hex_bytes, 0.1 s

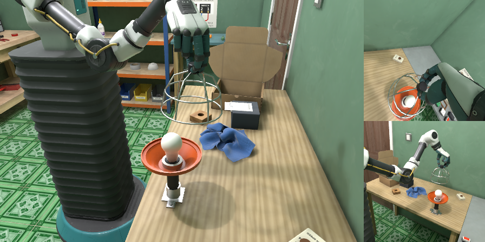R 26 183 580, 0 100 0, 38 0 -92, 20, tips 15 27 124, 24 62 126, 6 62 125, -10 43 56, -22 42 51. Base. Camera 574, -1 49 87, 100 1 0

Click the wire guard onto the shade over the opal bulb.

801805803800800800F0F8008008008008008008008008008008008008008008007D08017DC
